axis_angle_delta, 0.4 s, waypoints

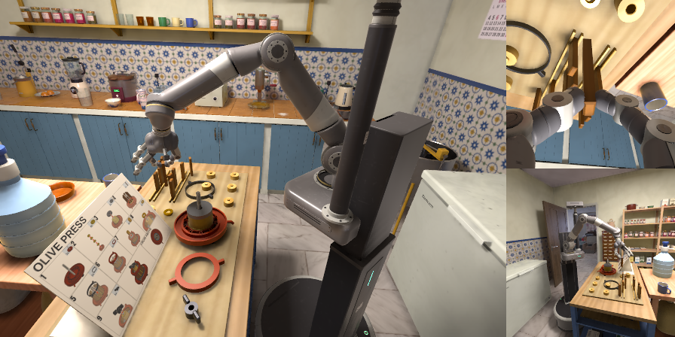R 562 434 260, 40 -5 -91, 29 95 7, 6, tips 0 -17 175, 30 99 175, 0 12 178, -30 104 172. Base. Camera -355 738 758, 66 -56 -49, -63 -77 3

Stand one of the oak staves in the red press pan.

position: -9.6 0.3 0.4; rotation: 0.02 0.05 1.00 12.2; gripper: 0.0; thumb: 0.0 1.4 -0.6; index: 0.0 -0.5 0.1; middle: 0.0 -2.2 -1.1; ring: 0.0 -0.7 0.3
base: 0.0 0.0 0.0
